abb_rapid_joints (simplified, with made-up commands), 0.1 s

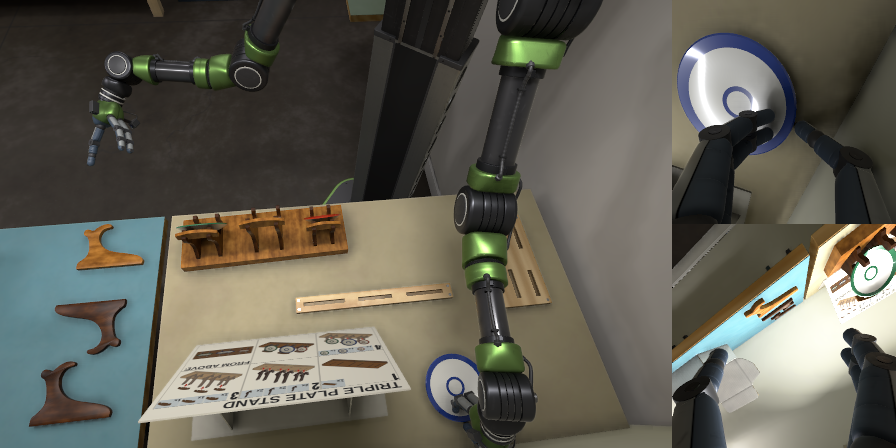R joints 61 20 71 54 -64 -149, 531 -583 965, 75 60 -27, -43 76 48, 126, tips 0 -73 146, 12 72 147, -12 71 146. L joints 27 29 66 -11 -65 -158, 603 502 876, -10 -11 -99, 67 73 -15, 22, tips 0 21 146, 12 -19 147, -12 -19 147. Torso joints 690. Base. Camera 753 223 1759, -41 -21 -89, -52 86 4
T_ROB_R: MoveAbsJ [60.5,20.2,70.7,54.4,-63.9,-148.7], v10, fine, tool0;
T_ROB_R: g_MoveTo 126.1;
T_ROB_R: Set_thumb [0.0,-73.0,146.0];
T_ROB_R: Set_index [11.5,71.6,146.8];
T_ROB_R: Set_middle [-11.5,71.4,146.5];
T_ROB_L: MoveAbsJ [27.1,28.6,65.7,-11.4,-64.6,-157.8], v10, fine, tool0;
T_ROB_L: g_MoveTo 22.2;
T_ROB_L: Set_thumb [0.0,20.7,145.6];
T_ROB_L: Set_index [11.5,-18.6,147.0];
T_ROB_L: Set_middle [-11.5,-18.8,146.8];
Set_torso [690.5];
Set_base [0.0,0.0,0.0];

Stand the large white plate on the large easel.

T_ROB_R: Set_thumb [0.0,-72.5,146.0];
T_ROB_R: Set_index [11.5,71.5,146.9];
T_ROB_R: Set_middle [-11.5,71.3,146.6];
T_ROB_L: MoveAbsJ [27.2,28.9,64.8,-11.6,-63.5,-157.6], v40, fine, tool0;
T_ROB_L: g_MoveTo 21.9;
T_ROB_L: Set_thumb [0.0,20.4,145.9];
T_ROB_L: Set_index [11.5,-18.2,146.9];
T_ROB_L: Set_middle [-11.5,-18.1,146.7];
